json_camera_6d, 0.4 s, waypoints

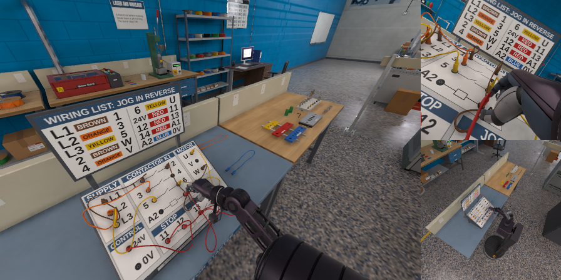R -75 212 604, -55 54 63, -57 -80 19, 16, tips 13 20 104, 13 60 105, 6 36 63, -8 34 55, -18 33 50. Base. Head -43 35. Camera 670, 0 -82 -57
{"arm": {"position": [-0.075, 0.212, 0.604], "rotation": [-0.607, 0.260, -0.751, -0.574, -0.797, 0.188], "gripper": 0.016, "thumb": [0.013, 0.020, 0.104], "index": [0.013, 0.060, 0.105], "middle": [0.006, 0.036, 0.063], "ring": [-0.008, 0.034, 0.055], "little": [-0.018, 0.033, 0.050]}, "base": [0.000, 0.000, 0.000], "head": [-0.755, 0.612]}

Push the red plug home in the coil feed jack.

{"arm": {"position": [-0.079, 0.223, 0.617], "rotation": [-0.616, 0.267, -0.741, -0.572, -0.798, 0.188], "gripper": 0.015, "thumb": [0.013, 0.020, 0.104], "index": [0.013, 0.058, 0.105], "middle": [0.005, 0.037, 0.062], "ring": [-0.008, 0.034, 0.055], "little": [-0.018, 0.033, 0.049]}, "base": [0.000, 0.000, 0.000], "head": [-0.752, 0.613]}
